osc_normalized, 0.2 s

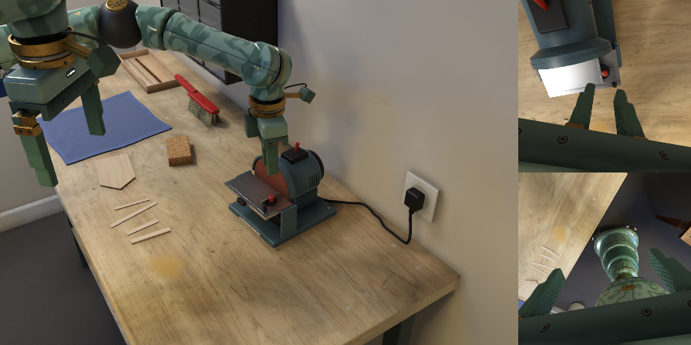R 410 39 425, 0 0 -100, 0 -100 0, 110. L 589 386 197, 2 2 -100, 45 -90 0, 26. Camera 771 -436 764, -20 80 -57, 97 23 -2

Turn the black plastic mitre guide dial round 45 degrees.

[0.000, 0.000, 0.000, 0.000, 0.000, 0.000, -1.00, 0.008, -0.002, -0.135, 0.006, -0.018, 0.014, 0.53]
